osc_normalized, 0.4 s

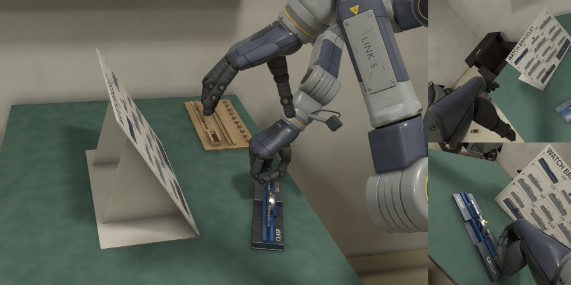R 414 16 41, 2 -2 -100, 82 57 0, 0, tips 18 39 106, 20 51 107, 6 43 68, -10 41 60, -21 40 54. L 437 321 341, 0 0 -100, -100 0 0, 96, tips 15 12 123, 21 -106 124, 4 -106 125, -13 -107 122, -28 -104 102. Base. Camera 370 1132 676, 13 -89 -44, -99 -16 3

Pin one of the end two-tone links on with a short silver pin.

[0.004, 0.002, -0.014, 0.000, 0.000, 0.000, 1.00, -0.002, -0.007, 0.002, 0.000, 0.000, 0.000, 0.000, 0.000, 0.000, 0.000, 0.000, 0.000, 0.000, 0.000, 0.000, 0.000, 0.000, 0.000, 0.000, 0.000, 0.000, -1.00, 0.000, 0.000, 0.000, 0.000, 0.000, 0.000, 0.000, 0.000, 0.000, 0.000, 0.000, 0.000, 0.000, 0.000, 0.000, 0.000, 0.000, 0.000]
